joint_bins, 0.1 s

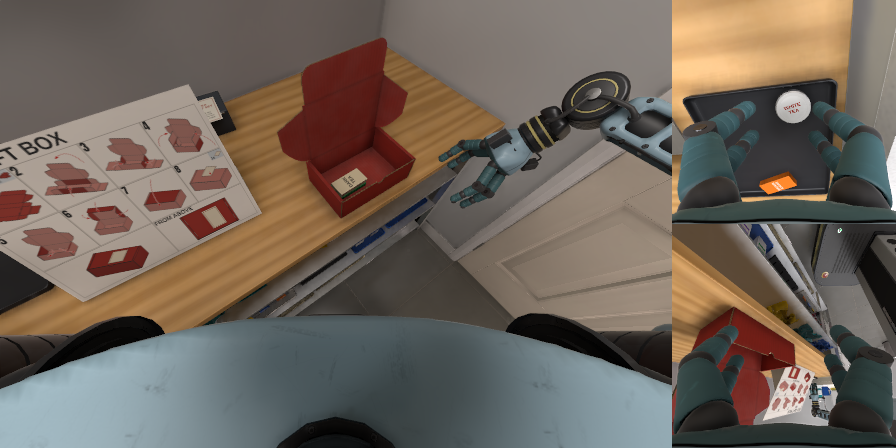R joints 91 80 -96 106 -58 72 19, 431 -267 959, 0 57 -82, -100 0 0, 96, tips 19 -56 131, 19 56 131, -19 56 131, -19 -56 131. L joints 93 104 -100 45 -84 85 55, 165 778 909, 1 -3 -100, -42 91 -3, 59, tips 19 37 131, 19 -37 131, -19 -37 131, -19 37 131. Torso joints 678. Base. Head 0 63. Camera 115 2 1358, 46 0 -89, -1 -100 0

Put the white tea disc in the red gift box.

128 128 128 128 128 128 128 218 128 128 128 128 128 128 128 128 128 128 128 128 128 127 127 127 129 128 127 134 128 128 128 128 128 128 128 128 128 128 128 128 128 128 128 128 128 128
